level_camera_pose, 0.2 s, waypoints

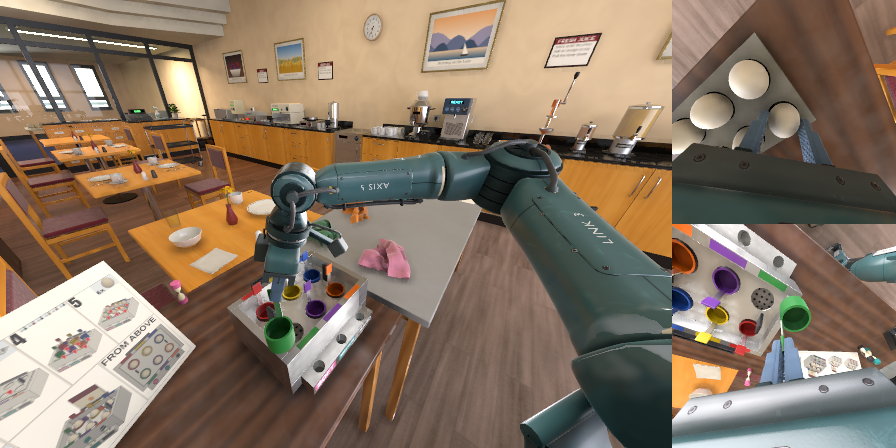R -109 314 298, -25 97 -4, 10 -1 -100, 4. L -764 539 -17, 0 100 1, -5 -1 100, 43. Base. Camera 583, 0 49 87, 100 0 0
R473579324475597496510499400004 L309635246500600501495499600043 B500500500

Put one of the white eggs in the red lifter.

R471581332478597487547499412006 L309634246499600500496500600041
